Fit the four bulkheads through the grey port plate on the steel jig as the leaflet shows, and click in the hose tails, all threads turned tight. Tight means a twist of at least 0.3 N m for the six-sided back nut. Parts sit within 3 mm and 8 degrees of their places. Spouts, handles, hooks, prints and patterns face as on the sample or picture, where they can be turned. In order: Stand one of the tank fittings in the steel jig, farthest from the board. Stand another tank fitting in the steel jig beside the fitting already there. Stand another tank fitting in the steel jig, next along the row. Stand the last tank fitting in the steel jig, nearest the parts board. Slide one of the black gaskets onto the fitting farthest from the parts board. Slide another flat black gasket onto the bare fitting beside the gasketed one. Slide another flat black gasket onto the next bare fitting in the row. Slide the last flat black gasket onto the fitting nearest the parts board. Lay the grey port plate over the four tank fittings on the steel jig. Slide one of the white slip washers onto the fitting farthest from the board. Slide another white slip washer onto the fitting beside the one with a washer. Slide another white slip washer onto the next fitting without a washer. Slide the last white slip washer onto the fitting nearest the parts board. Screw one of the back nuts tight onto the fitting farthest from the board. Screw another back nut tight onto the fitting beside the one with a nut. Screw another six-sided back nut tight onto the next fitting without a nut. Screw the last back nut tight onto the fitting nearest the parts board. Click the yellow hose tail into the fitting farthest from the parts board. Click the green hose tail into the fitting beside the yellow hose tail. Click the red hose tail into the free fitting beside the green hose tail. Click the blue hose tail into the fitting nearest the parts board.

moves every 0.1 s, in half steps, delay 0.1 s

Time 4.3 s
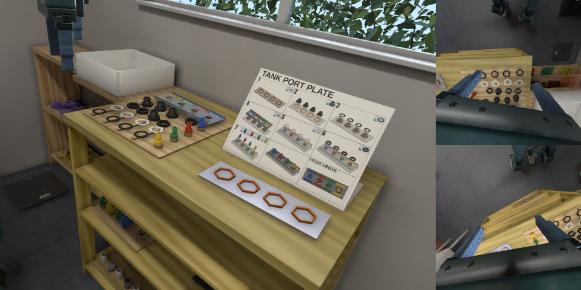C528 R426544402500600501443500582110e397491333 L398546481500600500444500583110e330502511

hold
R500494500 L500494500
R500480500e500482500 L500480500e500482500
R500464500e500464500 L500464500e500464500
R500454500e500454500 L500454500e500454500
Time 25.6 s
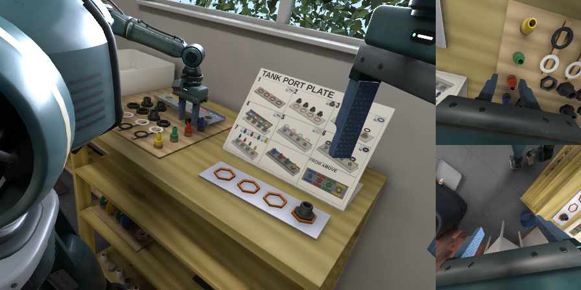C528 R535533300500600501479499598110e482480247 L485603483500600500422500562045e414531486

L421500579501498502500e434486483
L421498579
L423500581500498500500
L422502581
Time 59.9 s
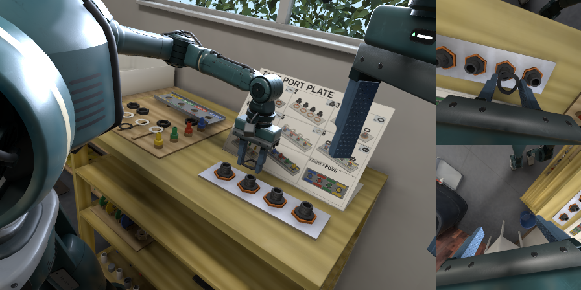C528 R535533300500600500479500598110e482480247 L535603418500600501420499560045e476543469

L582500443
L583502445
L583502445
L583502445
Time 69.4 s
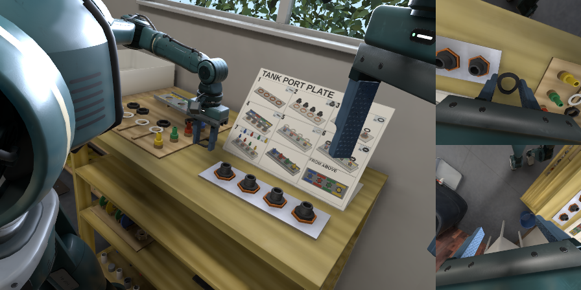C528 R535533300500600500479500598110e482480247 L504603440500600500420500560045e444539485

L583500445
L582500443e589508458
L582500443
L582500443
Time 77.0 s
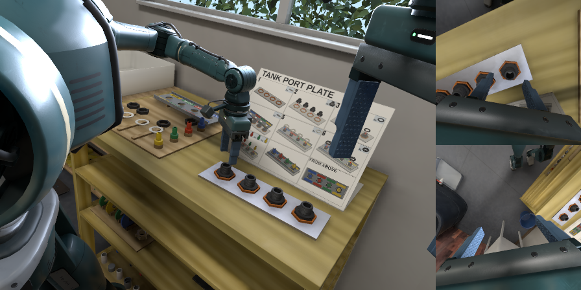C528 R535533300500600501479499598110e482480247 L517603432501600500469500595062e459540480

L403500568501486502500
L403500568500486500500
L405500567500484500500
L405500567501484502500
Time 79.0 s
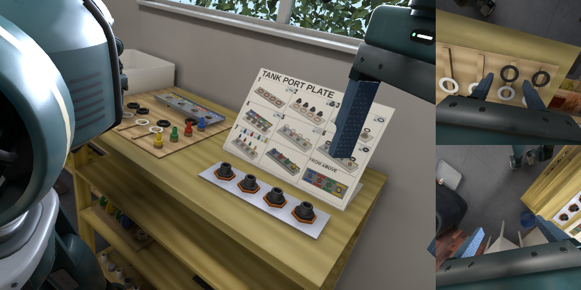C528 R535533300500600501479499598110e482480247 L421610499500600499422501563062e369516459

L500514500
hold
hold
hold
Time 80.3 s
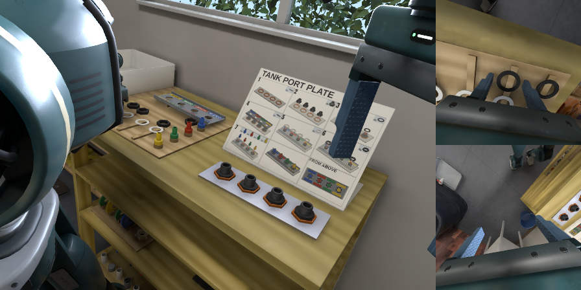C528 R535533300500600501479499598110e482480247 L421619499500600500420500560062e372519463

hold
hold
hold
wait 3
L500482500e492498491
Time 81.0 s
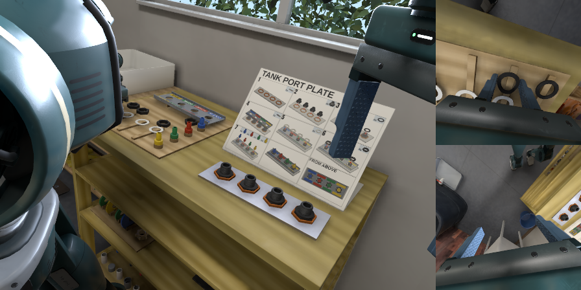C528 R535533300500600501479500598110e482480247 L421619499500600500420500559045e372519463

L502460499e487496484
L506434498
L514422492
L538440473
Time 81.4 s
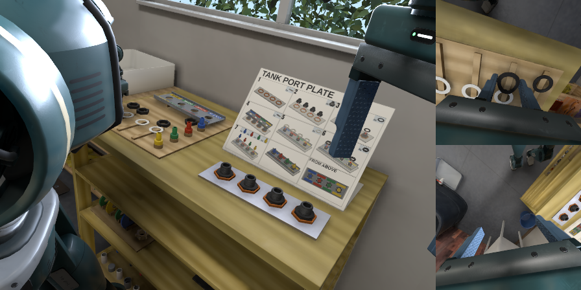C528 R535533300500600501479500598110e482480247 L421611499500600500420500559045e369517460

L565470455
L581492446e526508530
L583500445e531514537
L582502443e540516542
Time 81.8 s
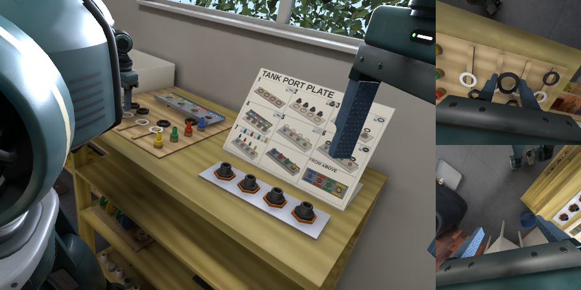C528 R535533300500600501479500598110e482480247 L433603491500600500420500560045e371515461

L582502443e543518545
L584502442
L584502442
L582502443497500499500
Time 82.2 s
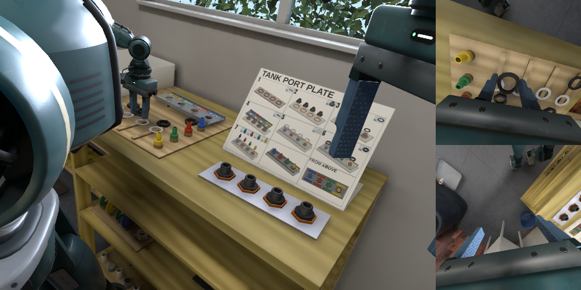C528 R535533300500600501479500598110e482480247 L450603479500600501420499560045e381519471

L583500445
L582500443
L582500443
L582502443
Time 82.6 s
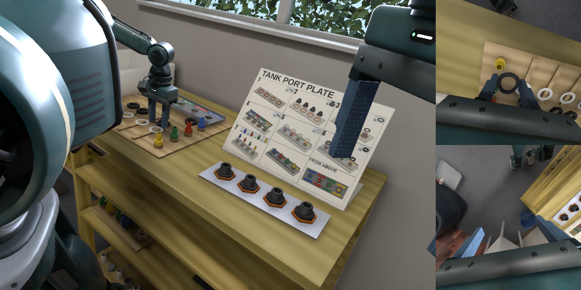C528 R535533300500600500479500598110e482480247 L467603467500600500420500560045e397524481

L582502443
L582500443
L582500443
L582500443
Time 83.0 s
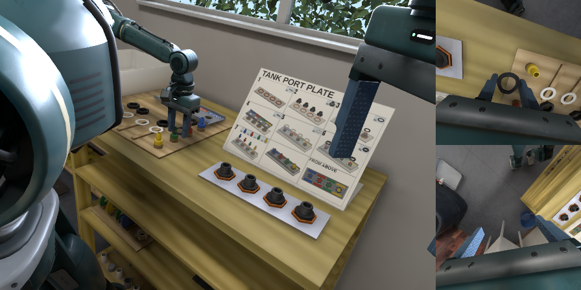C528 R535533300500600500479500598110e482480247 L484603455499600500420499560045e418532487

L582500443499500498500
L582500443e600518490
L580500444
L582500443
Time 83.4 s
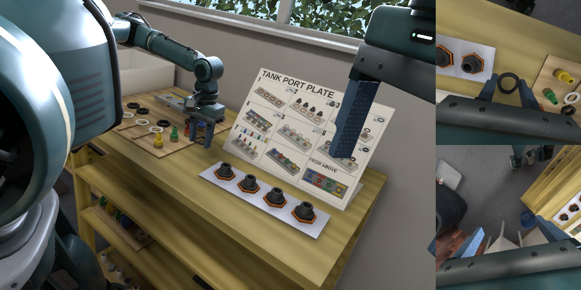C528 R535533300500600500479500598110e482480247 L501603443500600500420500560045e440538486

L582500443
L580500444
L580500444
L580502444
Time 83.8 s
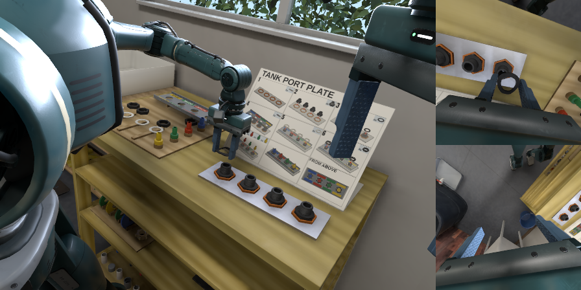C528 R535533300500600500479500598110e482480247 L518603432500600501420499560045e460541479

L578506447
L559520460
L537532474
L517526488
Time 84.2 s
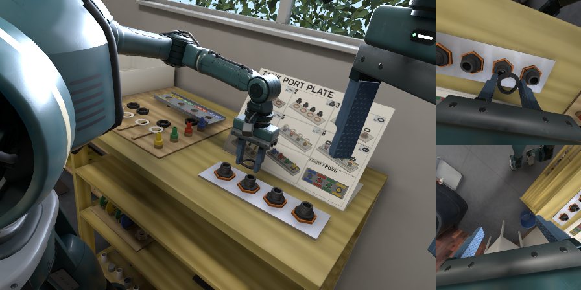C528 R535533300500600501479500598110e482480247 L534605421500600501420499560045e476544469

L506512498
L500502500
hold
L500500500498500501500
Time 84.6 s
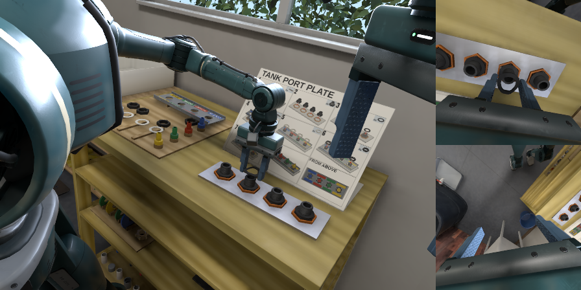C528 R535533300500600501479500598110e482480247 L536608419500600501420500560045e478546467

hold
L499508498500500500500
L497514499
L497518499e500498500
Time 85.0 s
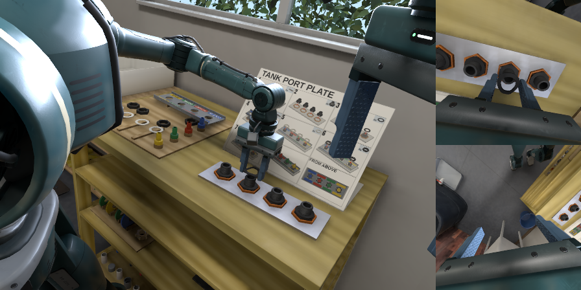C528 R535533300500600501479500598110e482480247 L536609419500600500420500560045e478546467

L500514500e500498500
L500508500
L500504500502500499505
hold
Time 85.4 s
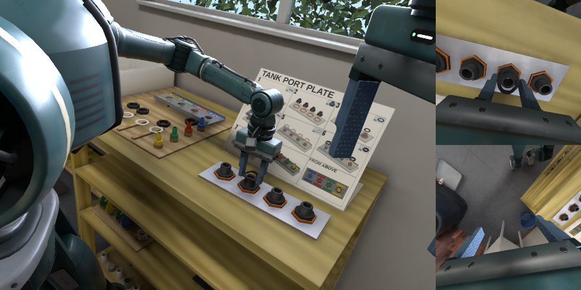C528 R535533300500600501479500598110e482480247 L535612419500600500420500560045e478546467

L500500500500500500500
hold
hold
hold
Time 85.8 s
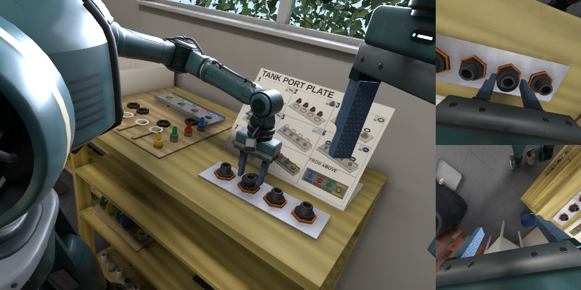C528 R535533300500600501479499598110e482480247 L535612419500600501420500560050e478546467

L500490500500502500500
L500480500500504500500
L500474500498508501500
L500476500498510501488
L501486502
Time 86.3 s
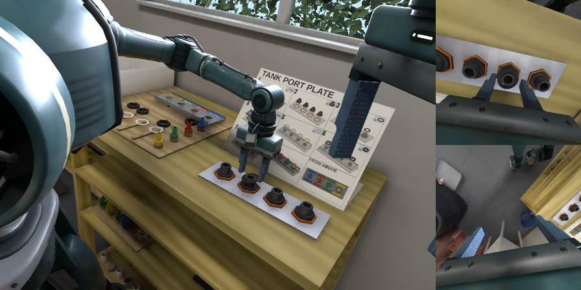C528 R535533300500600501479499598110e482480247 L535608419500600500422500562050e478545467

hold
hold
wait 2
L500502500
L500506500
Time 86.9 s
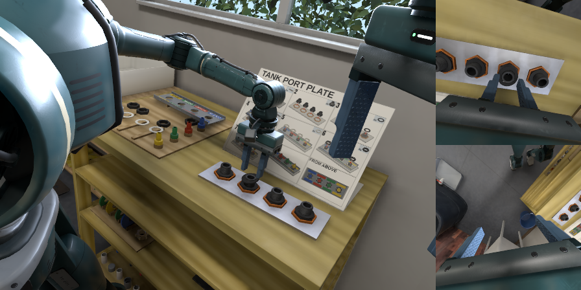C528 R535533300500600501479499598110e482480247 L535607419500600500423500564038e477544467

L500510500
L499512498
L499512498
L500512500
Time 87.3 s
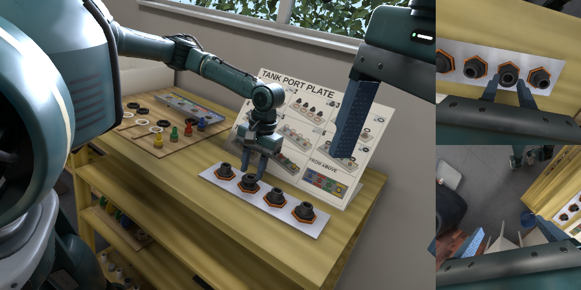C528 R535533300500600501479500598110e482480247 L535608419500600500423500564038e477545467

L501512502
L500512500
L500508500
hold
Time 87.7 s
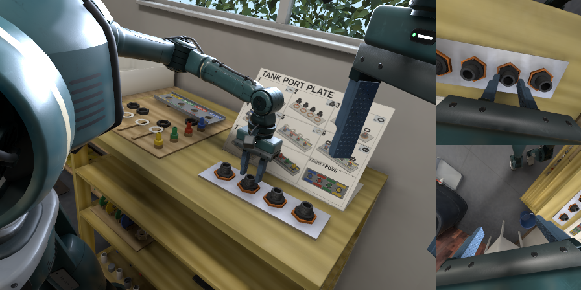C528 R535533300500600501479500598110e482480247 L535611419500600500423500564038e477546467

hold
L500490500
L500482500500500500516
L502484499
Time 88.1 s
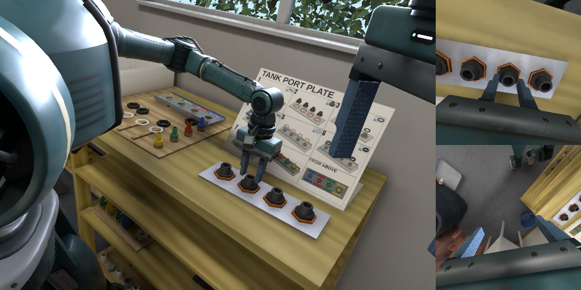C528 R535533300500600501479500598110e482480247 L535610419500600500423500564038e477546467

hold
hold
hold
hold
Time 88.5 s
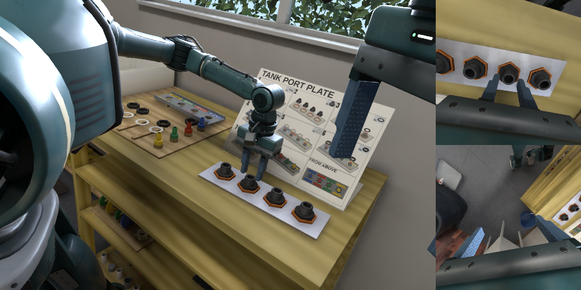C528 R535533300500600501479499598110e482480247 L536609419500600500423500564038e478546467

hold
hold
hold
hold
L492478506
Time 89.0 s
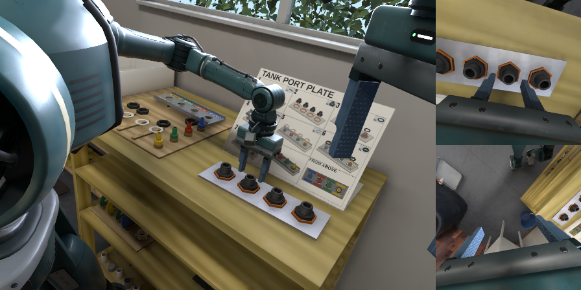C528 R535533300500600501479499598110e482480247 L536609419500600500423500564054e478546467

L480460513
L453464533
L426486551500498500508
L412498564e411484557
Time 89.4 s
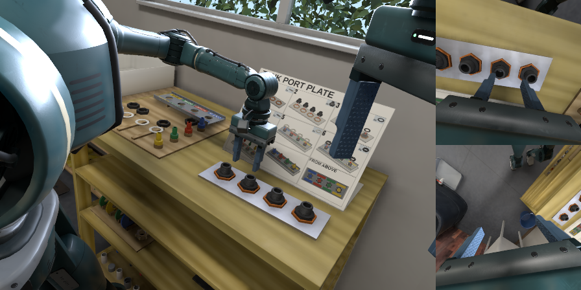C528 R535533300500600501479499598110e482480247 L529603424500600500423500564054e473543471

L410500564e406482551
L409500563e400482545
L409500563
L407502563501498502500
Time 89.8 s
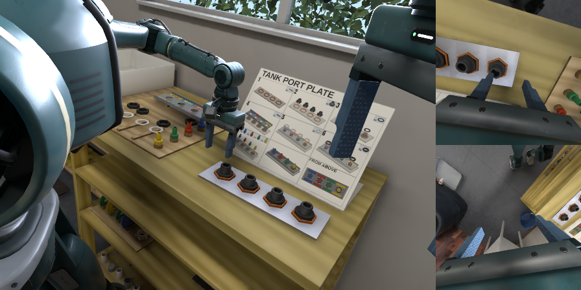C528 R535533300500600501479499598110e482480247 L510603437501600500423501564062e453540482

L410500564
L410500564
L409500563
L409500563
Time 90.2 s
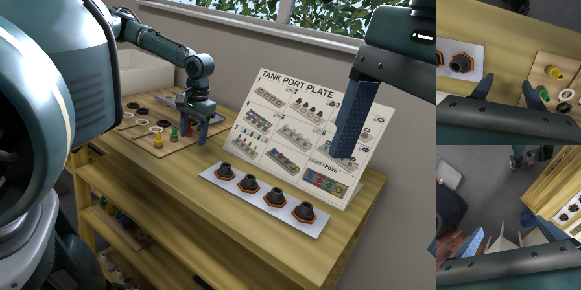C528 R535533300500600501479499598110e482480247 L491603451500600500422501563062e429535487

L409500563
L410498564501498502500
L410498564e396466466
L410500564e399470458
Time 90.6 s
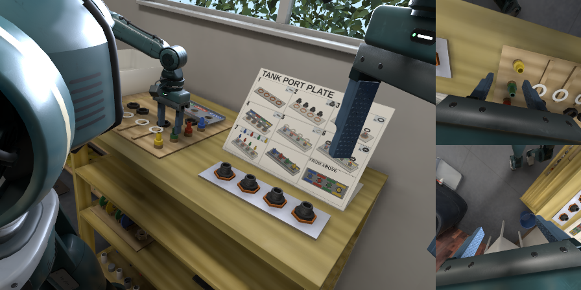C528 R535533300500600501479499598110e482480247 L472603464500600500422500562062e405527484

L409500563
L407500563
L407500563503498501500
L407500563e436476447
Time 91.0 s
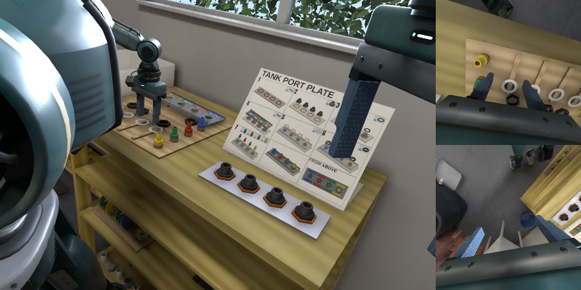C528 R535533300500600501479499598110e482480247 L453603477500600499421501562062e385520474

L409498563e443482448
L410498564e454486454
L407500563e463488459
L409500563e469490463
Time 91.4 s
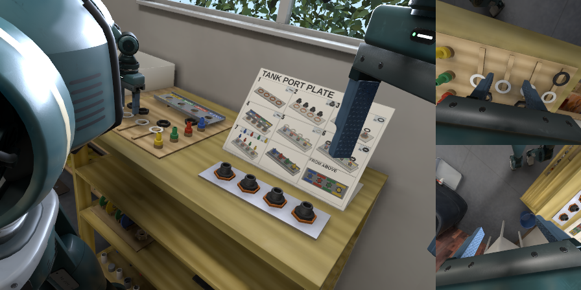C528 R535533300500600501479499598110e482480247 L435603491500600500421500561062e373516463

L409500563501498502500e473496468
L409498563e482502477
L411502562e483506481
L417522555
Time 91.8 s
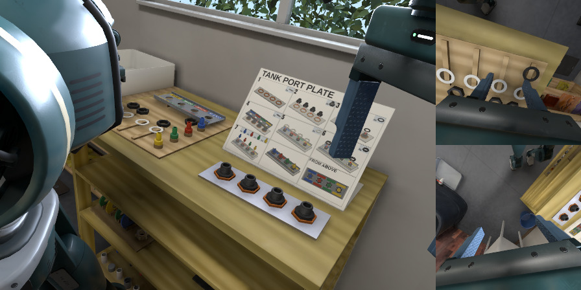C528 R535533300500600501479499598110e482480247 L416603504500600500420500560062e367515457

L429542548
L456554530501498502500
L483552512
L499532503
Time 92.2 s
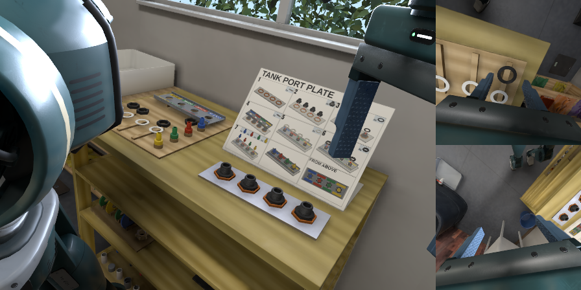C528 R535533300500600501479499598110e482480247 L404612512500600500420500560062e367519457

hold
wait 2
L500500500
L500502500
L504510498
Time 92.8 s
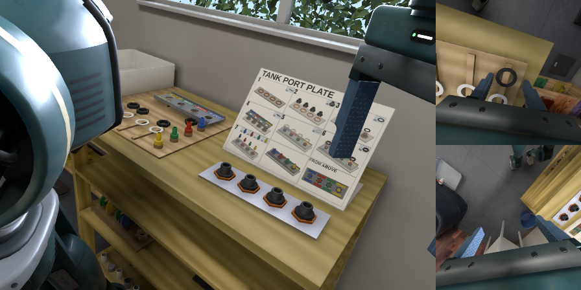C528 R535533300500600501479499598110e482480247 L404615512500600500420500560062e368520458

L508520499
L506524499
L503520501
L500512500
